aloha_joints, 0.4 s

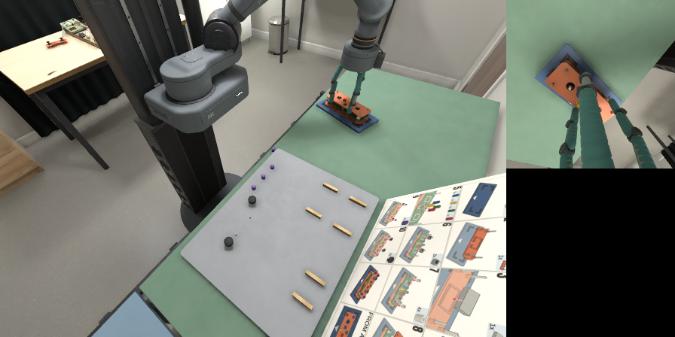R joints -86 52 42 90 -15 55 37, 417 387 58, 1 0 -100, -30 -95 0, 81. Torso joints 720. Base. Camera 605 -362 572, -41 47 -78, 79 61 -5
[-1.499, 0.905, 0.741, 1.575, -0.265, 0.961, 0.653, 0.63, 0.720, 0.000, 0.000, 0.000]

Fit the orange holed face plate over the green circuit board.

[-1.498, 0.907, 0.744, 1.576, -0.258, 0.955, 0.649, 0.73, 0.720, 0.000, 0.000, 0.000]
